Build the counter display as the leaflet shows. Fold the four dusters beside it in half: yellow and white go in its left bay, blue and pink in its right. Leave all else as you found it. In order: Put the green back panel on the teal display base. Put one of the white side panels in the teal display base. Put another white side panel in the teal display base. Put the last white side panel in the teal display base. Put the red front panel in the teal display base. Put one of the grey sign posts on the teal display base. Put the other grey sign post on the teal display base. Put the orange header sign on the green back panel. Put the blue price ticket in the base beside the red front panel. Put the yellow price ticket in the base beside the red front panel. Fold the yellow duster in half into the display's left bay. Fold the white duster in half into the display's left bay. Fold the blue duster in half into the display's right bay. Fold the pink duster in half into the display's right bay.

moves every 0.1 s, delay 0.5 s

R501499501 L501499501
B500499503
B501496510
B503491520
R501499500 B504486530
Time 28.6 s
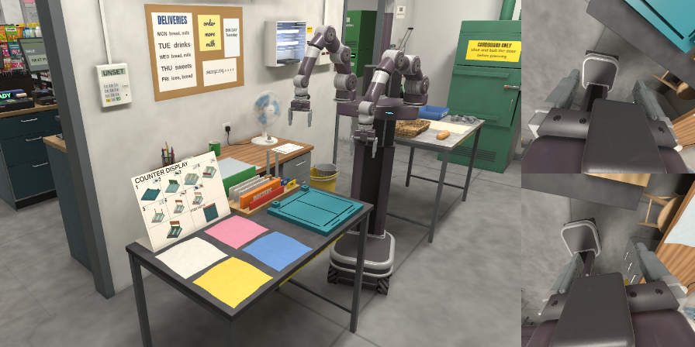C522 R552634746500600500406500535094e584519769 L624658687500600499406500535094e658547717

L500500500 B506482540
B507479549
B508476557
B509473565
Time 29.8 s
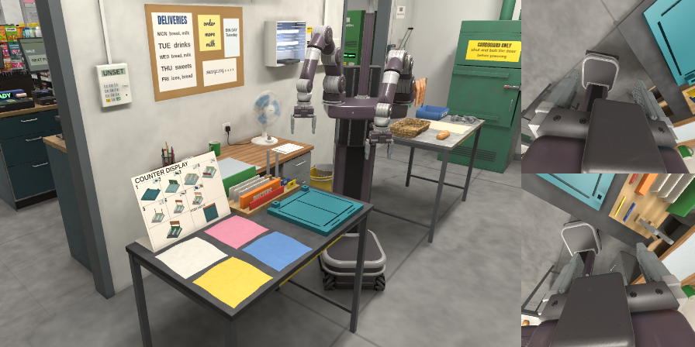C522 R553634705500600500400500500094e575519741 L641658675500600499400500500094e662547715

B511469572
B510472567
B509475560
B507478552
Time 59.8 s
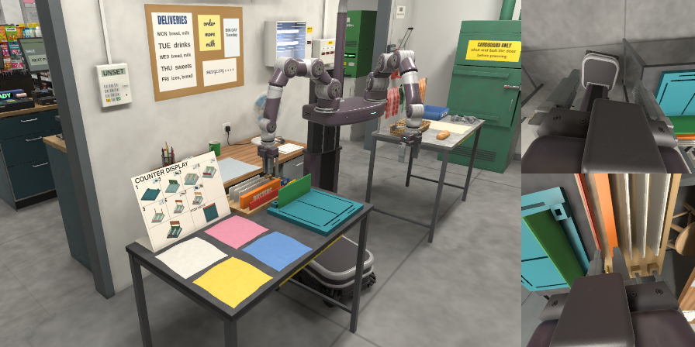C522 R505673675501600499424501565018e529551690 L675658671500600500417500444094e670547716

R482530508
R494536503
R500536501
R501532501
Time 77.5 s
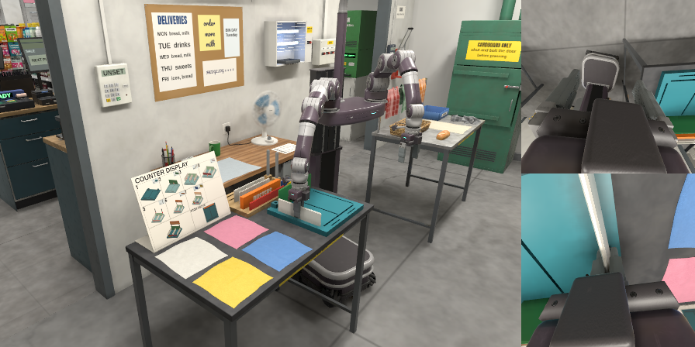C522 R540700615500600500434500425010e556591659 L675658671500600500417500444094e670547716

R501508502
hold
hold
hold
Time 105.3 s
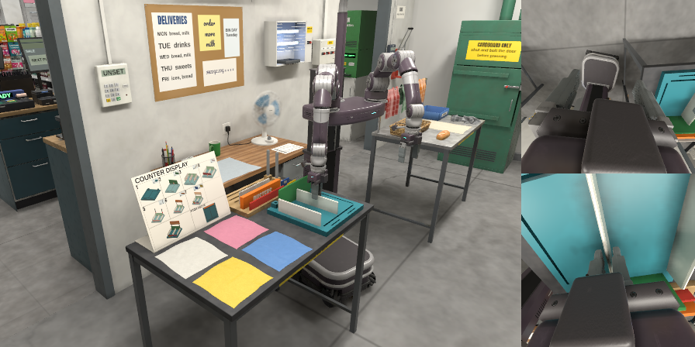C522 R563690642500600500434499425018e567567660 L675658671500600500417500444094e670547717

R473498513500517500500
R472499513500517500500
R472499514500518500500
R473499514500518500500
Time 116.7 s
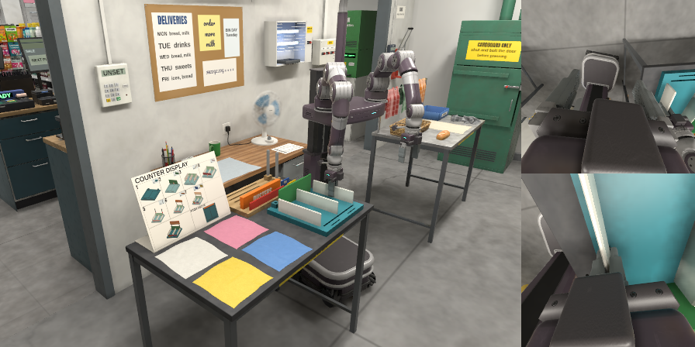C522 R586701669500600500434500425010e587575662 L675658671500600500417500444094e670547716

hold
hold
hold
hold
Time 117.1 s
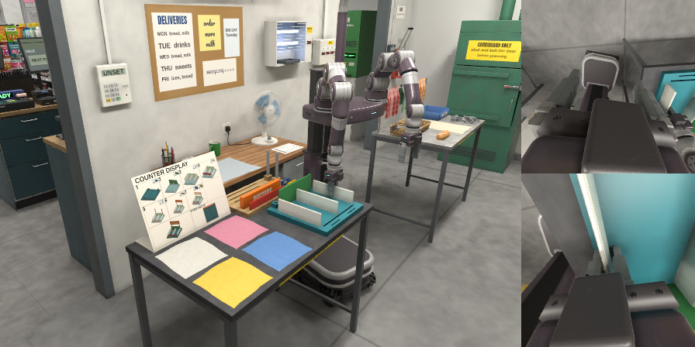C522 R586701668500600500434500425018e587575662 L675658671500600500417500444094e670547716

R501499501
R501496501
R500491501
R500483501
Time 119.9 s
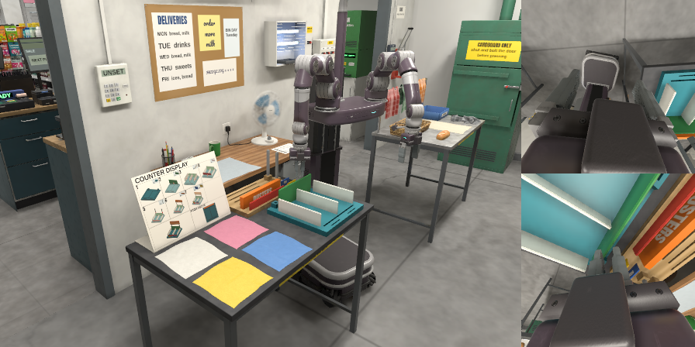C522 R543674667500600500400500504018e550548676 L675658671500600500417500444094e670548717

R498500502500501500500
Re484496479
R501499502e484496480
Re485496480
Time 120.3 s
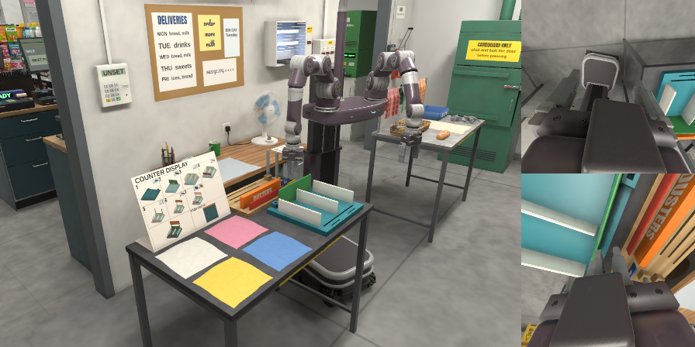C522 R536674666501600499402501520018e545549678 L675658671500600500417500444094e670548717

Re484496480
hold
hold
R498499501499502500500
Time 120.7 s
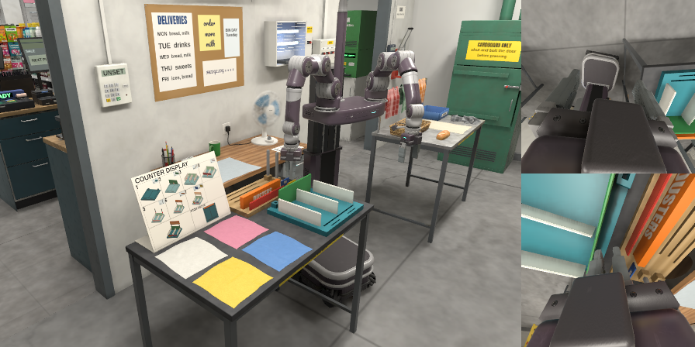C522 R534674666501600499402501522018e544549679 L675658671500600500417500444094e670548717

R494500501499504500500
R488500501500508500500
R483501501500511500500
R478502501500514501500
R476502501500516501500
R475502500500517501500
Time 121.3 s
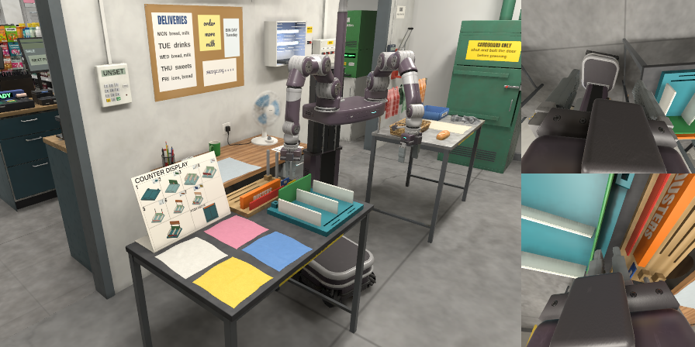C522 R534674666501600499403501524018e543549679 L675658671500600500417500444094e670548717

R475502500500517500500
R476505501500516500500
R478510501500514501500
R483519500500508501500
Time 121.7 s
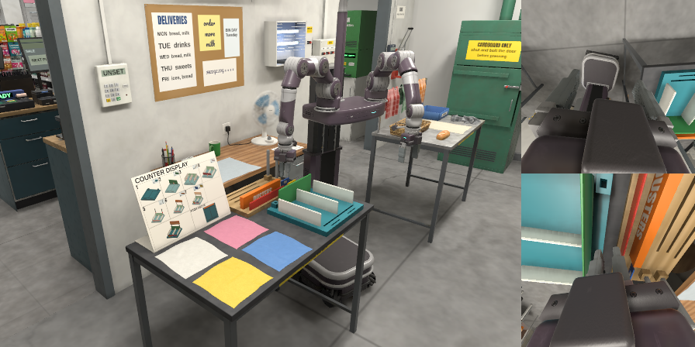C522 R526675666500600499408501540018e539551681 L675658671500600500417500444094e670548717

R488525500
R493521501
R497513501
R499506501
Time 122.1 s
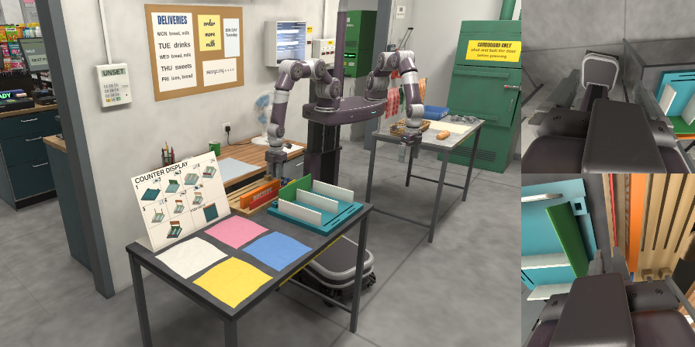C522 R515677666500600499421501561018e533554683 L675658671500600500417500444094e670548717

hold
hold
hold
R501502501
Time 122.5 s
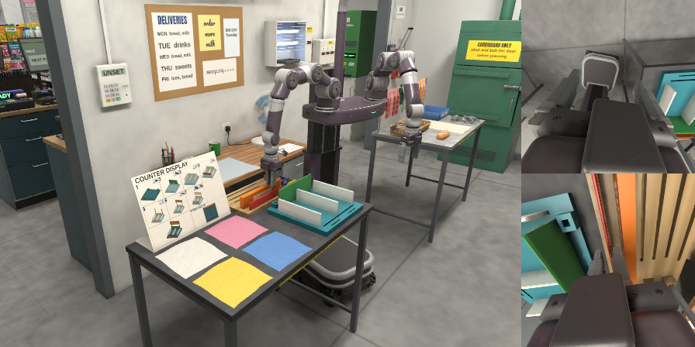C522 R510686665500600500424500565018e529563682 L675658671500600500417500444094e670548717

R501507501
R501515502
R500520501
R501524501
R501523501
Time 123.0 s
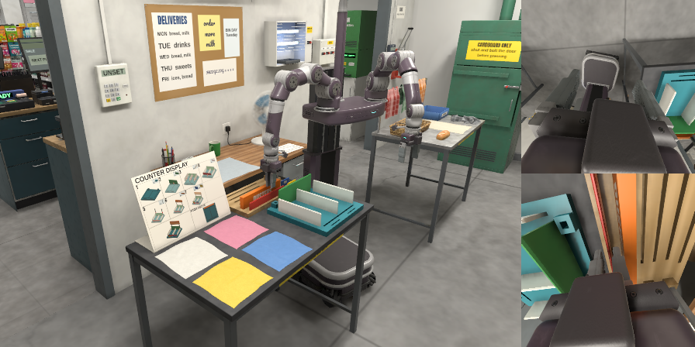C522 R510688665500600499424500565018e529565682 L675658671500600500417500444094e670548717

R500517501
R500509501
R500503501
hold
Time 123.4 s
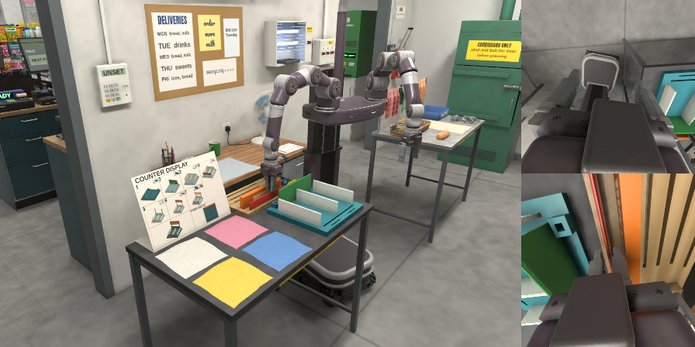C522 R510694665500600499424500565018e528571682 L675658671500600500417500444094e670548717

hold
R501499502500500500482
hold
hold
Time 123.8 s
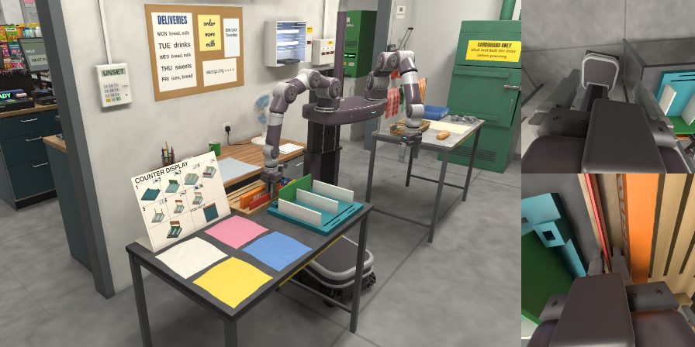C522 R510702665500600499424500565018e528579681 L675658671500600500417500444094e670548717

hold
hold
hold
R500494501
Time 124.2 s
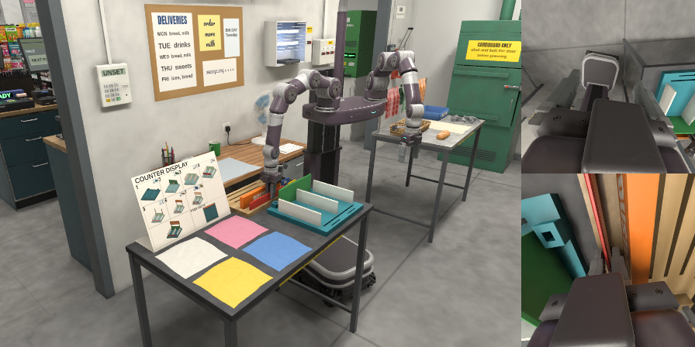C522 R510702665500600499424500565008e528579681 L675658671500600500417500444094e670548717

R500487501
R500476501
R501466501
R500457501
R500453501
R500451501
R503452500
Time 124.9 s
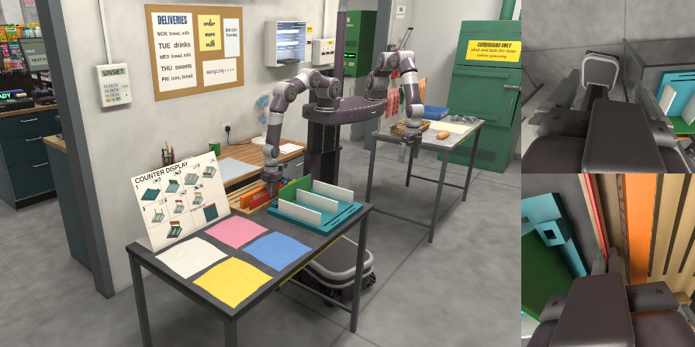C522 R510700665500600499424500565008e528577681 L675658671500600500417500444094e670548717

R515461494
R529474487
R540486482
R546494480
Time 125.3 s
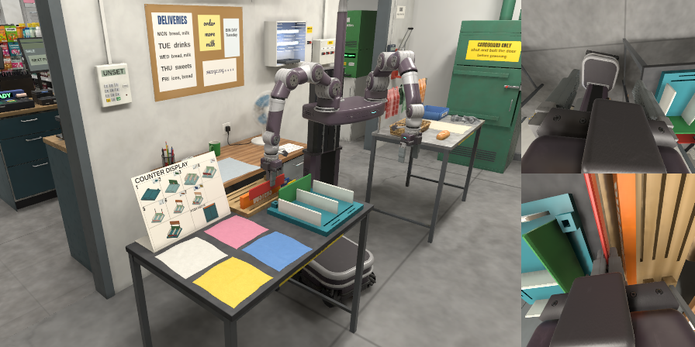C522 R510683665499600499424500565008e530561683 L675658671500600500417500444094e670548717

R548499479
R548500478499501500500
R548499479
R548498479
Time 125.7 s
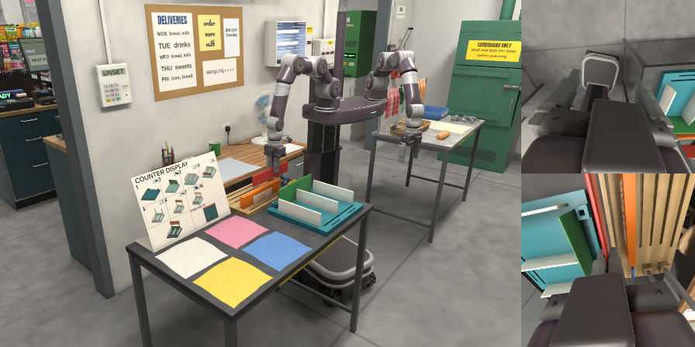C522 R517667662499600499424500565008e537547683 L675658671500600500417500444094e670548717

R548499478
R548499478
R548499478
R548499478
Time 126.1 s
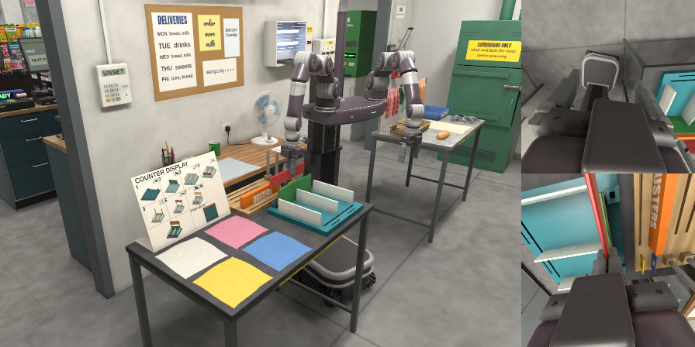C522 R536666653499600500424499565008e550544675 L675658671500600500417500444094e670548717

R548499478
R548499478
R548501478499501499500
R545505480
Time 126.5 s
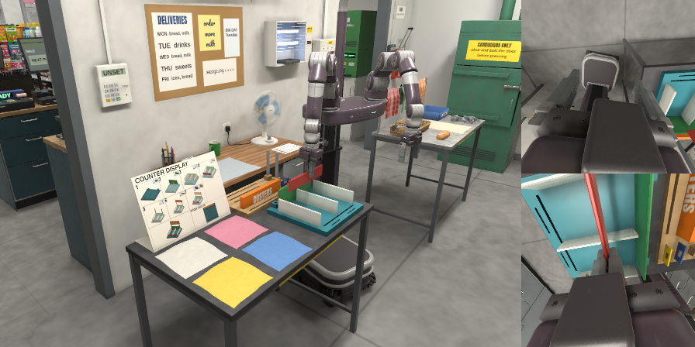C522 R556666644499600500424499565008e565544669 L675658671500600500417500444094e670547717

R532518486
R517532493
R507541497
R502542500
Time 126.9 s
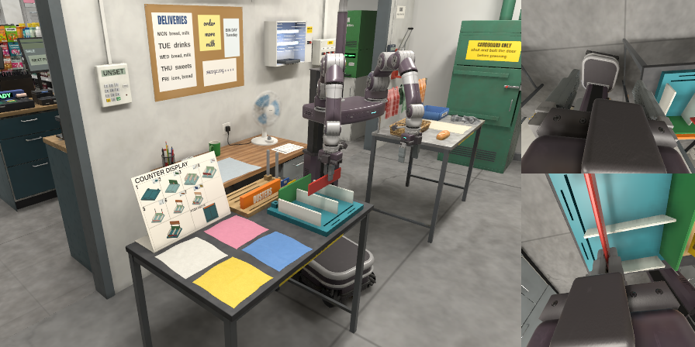C522 R576666634499600500424499565008e580546664 L675658671500600500417500444094e670547717

R500538501
R500533501
R501524501
R501514502
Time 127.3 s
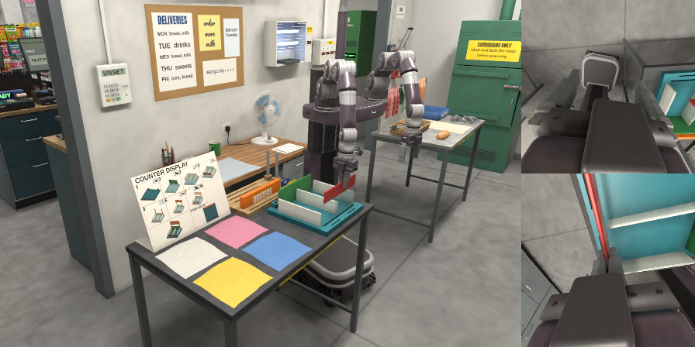C522 R590674627499600500425500566008e589555660 L675658671500600499417500444094e670547717

R500505502
hold
R500499501
hold
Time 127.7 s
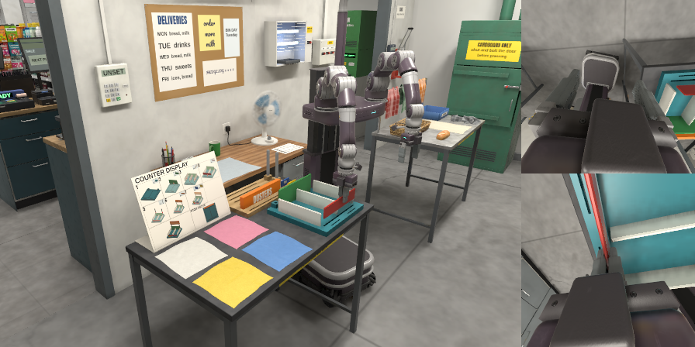C522 R590691627500600500425500566008e589570656 L675658671500600499417500444094e670547717

hold
R501500501
R501501501501499500500
R500502501
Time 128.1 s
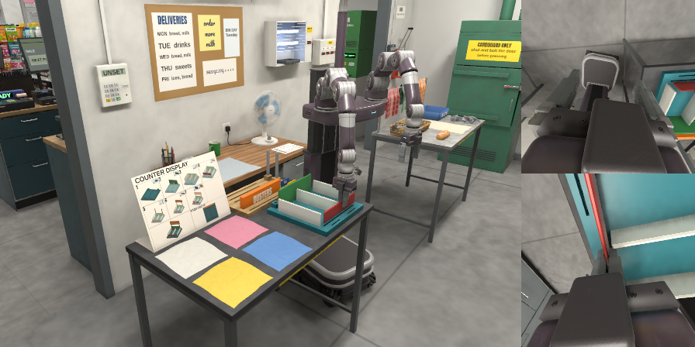C522 R591695627500600499425500566008e589574656 L675658671500600500417500444094e670547717

R500503501
R500503501
R501503501
R501504501
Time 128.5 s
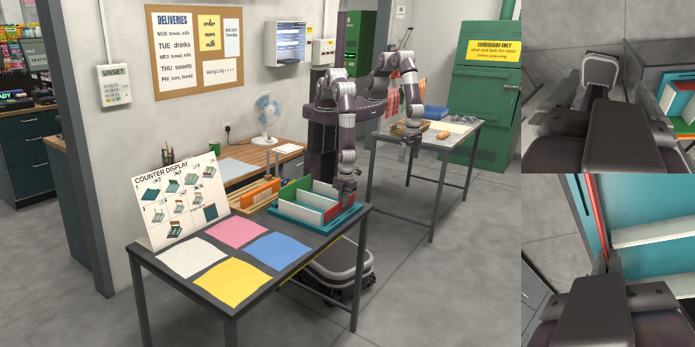C522 R591695627500600499425500566008e589574656 L675658671500600500417500444094e670547717

R500504501
R500502501
hold
hold
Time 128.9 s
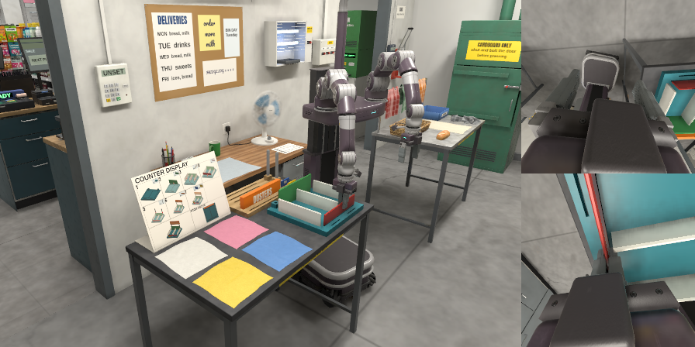C522 R591697627500600500424500565008e589576655 L675658671500600500417500444094e670547717

hold
R500501502
R500504502
R500505501
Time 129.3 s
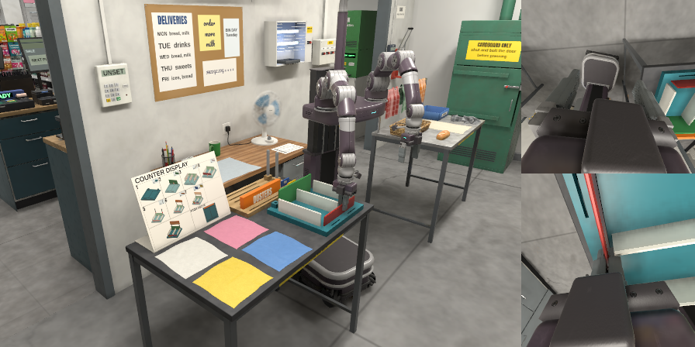C522 R591699627500600500424500565008e589578655 L675658671500600500417500444094e670547717

R500505501
R500504501
R500504502
R500504501
R500505502
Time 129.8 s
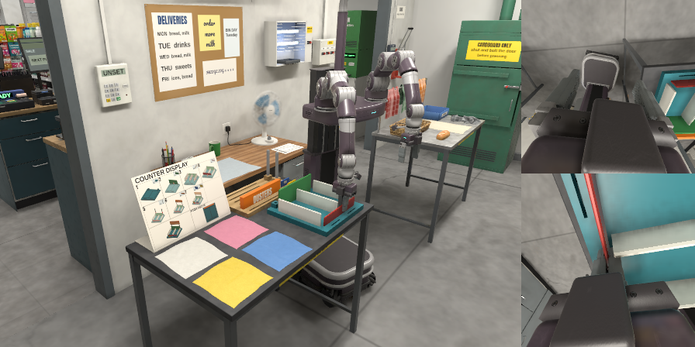C522 R591701627500600500424500565008e589579655 L675658671500600500417500444094e670547717

hold
hold
R500504502
R500502502
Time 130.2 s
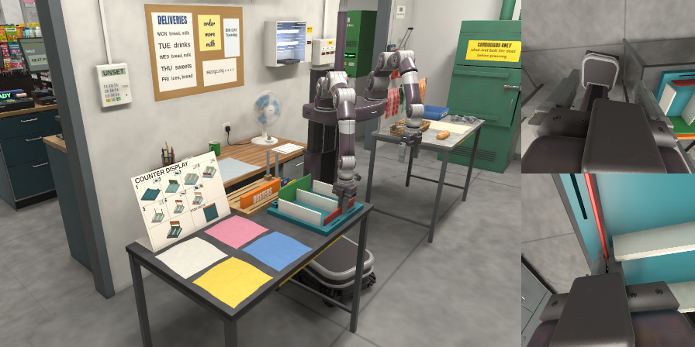C522 R591702627500600500424500565008e589581655 L675657671500600499417500444094e670547717

R500501502
R500500502500500500510
hold
R500499502
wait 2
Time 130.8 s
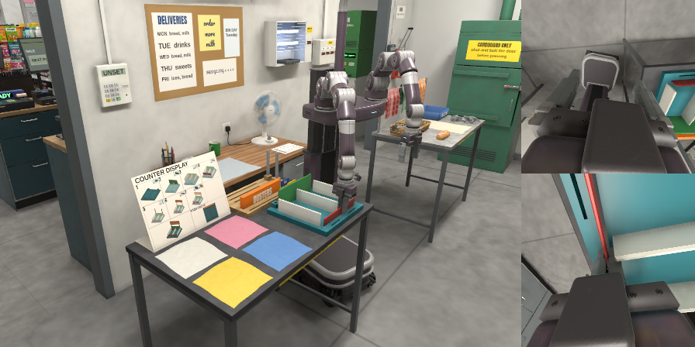C522 R591702627500600500424500565008e589581655 L675658671500600500417500444094e670548717

hold
hold
hold
hold
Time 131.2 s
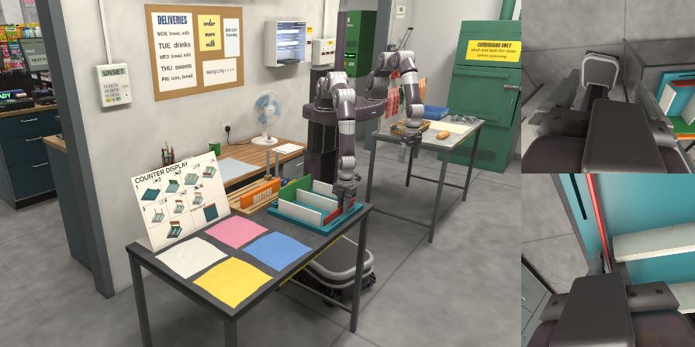C522 R591702627500600500424500565018e589581655 L675658671500600500417500444094e670547717

hold
hold
hold
hold
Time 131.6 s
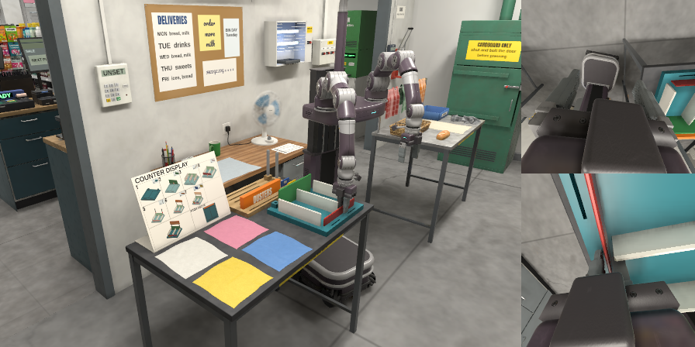C522 R591702627500600500424500565018e589581655 L675658671500600500417500444094e670547717

hold
hold
R500494501
R500488501
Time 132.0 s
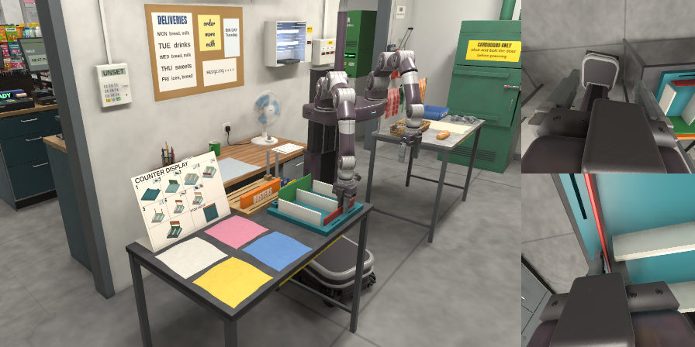C522 R591702627500600500424500565018e589581655 L675658671500600500417500444094e670547717

R500477501
R500468501
R501459501
R500455502500500501512
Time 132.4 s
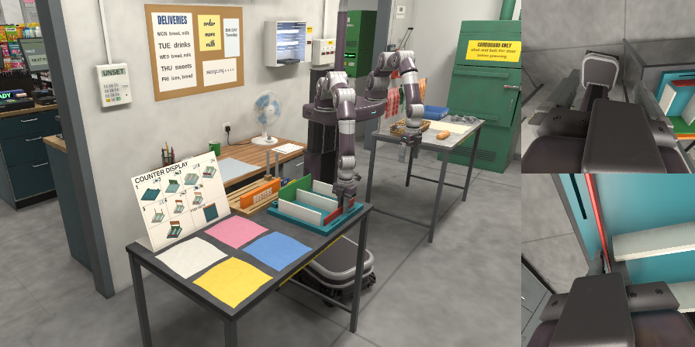C522 R591702627500600500424500565018e589581655 L675658671500600500417500444094e670547717

R498453504
R495456508
R485467520
R476478532
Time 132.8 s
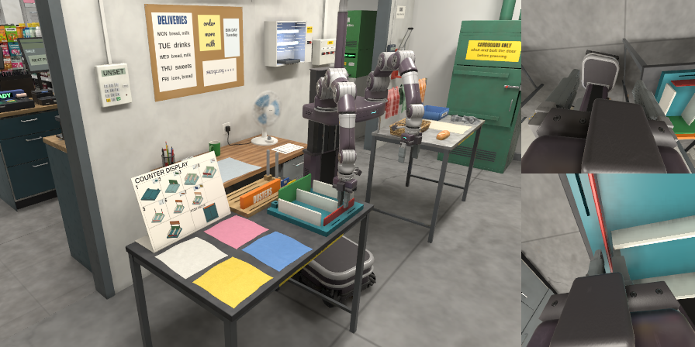C522 R591693627500600499424500565018e589572656 L675658671500600500417500444094e670547717

R470485539
R469489540
R469490540
R470490540501500500500
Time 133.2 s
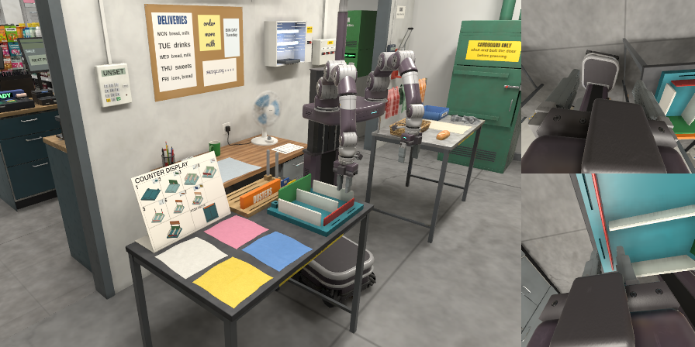C522 R590675628499600499424500565030e589555660 L675658671500600500417500444094e670547717

R470490540
R469490540500500500500
R469490541
R469490540
